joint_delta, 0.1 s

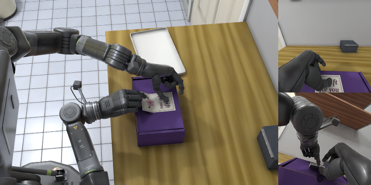R joints 62 3 -95 109 -44 -99 99, 468 123 113, 84 25 -48, 53 -16 83, 7, tips 15 31 124, 15 62 126, 7 44 74, -10 41 66, -22 39 59. L joints 46 41 -39 117 23 -62 82, 580 136 100, 38 -54 -75, -92 -33 -23, 25, tips 15 -19 124, 15 -75 125, 6 -44 74, -10 -40 66, -21 -39 59. Torso joints 187. Base. Camera 393 -522 1013, 7 60 -80, 99 -11 0

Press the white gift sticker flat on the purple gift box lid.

R435499515534436498448499t500500500i500500500m500500500r500500500l500500500 L497501498496494503498499t491499499m500500501r500500500l500500500 B500500500
